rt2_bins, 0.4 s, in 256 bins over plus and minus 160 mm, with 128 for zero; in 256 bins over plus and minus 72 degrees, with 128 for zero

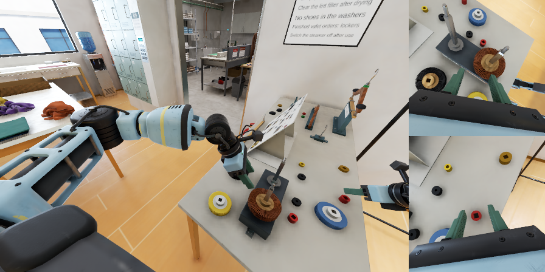R 688 -373 848, 54 22 -82, 38 -93 0, 48. L 515 10 943, 7 -57 -82, -99 -13 0, 55. Base. Camera 195 35 1323, 73 32 -60, 40 -92 0

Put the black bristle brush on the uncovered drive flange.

0 128 128 128 128 128 128 144 180 161 113 128 128 156 129 128 128 128
